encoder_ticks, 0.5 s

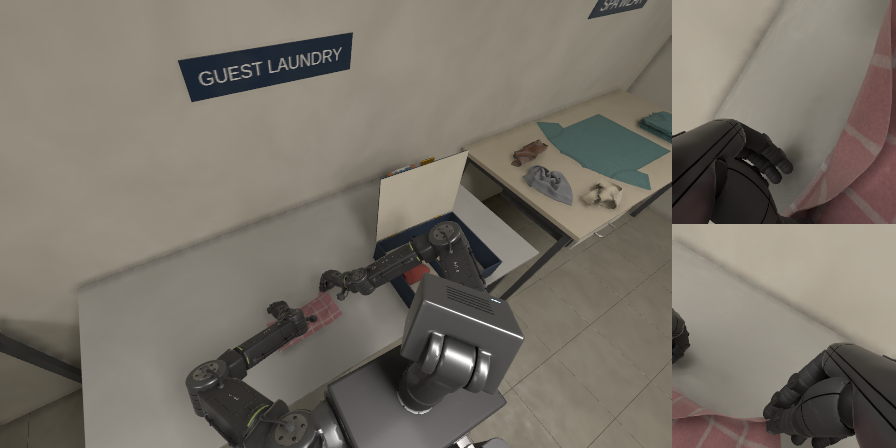R joints 82 36 -124 107 6 -37 120, 501 -48 94, 5 36 -93, 97 21 13, 0, tips 11 36 105, 19 42 105, 3 43 107, -11 39 102, -23 40 92. L joints 54 33 -96 98 9 -73 83, 502 124 18, 7 21 -97, -100 2 -7, 40, tips 13 -13 105, 18 -66 105, 3 -66 105, -10 -66 102, -24 -67 92. Torso joints 804. Base. Camera 29 197 1116, 55 -32 -77, -46 -89 5
2983,2455,641,3269,2115,1627,3410,0,11,36,105,19,42,105,3,43,107,-11,39,102,-23,40,92,2659,2422,954,3162,2156,1213,2989,40,13,-13,105,18,-66,105,3,-66,105,-10,-66,102,-24,-67,92,804,0,0,2048

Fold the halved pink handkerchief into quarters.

2984,2455,641,3269,2115,1628,3410,0,14,50,100,17,35,103,4,38,104,-11,39,102,-23,40,92,2653,2456,960,3181,2151,1219,2993,40,13,-13,105,18,-66,105,3,-66,105,-10,-66,102,-23,-67,91,804,0,0,2048
